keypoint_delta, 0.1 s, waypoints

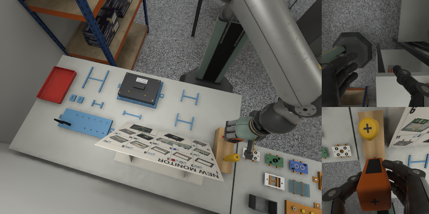R 277 608 107, 0 100 0, -97 0 26, 36, tips 0 -28 145, 23 22 146, 0 25 146, -23 23 146. L 543 660 322, 0 100 1, -36 1 -93, 69, tips 0 44 145, 23 -43 147, 0 -43 147, -23 -43 147. Base. Camera 789, -2 94 35, 100 2 0

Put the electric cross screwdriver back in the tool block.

R499500500487500503515500497t500523492i500489496m500488497r500487496 L500500501497499495500500503t500500500 B500501500
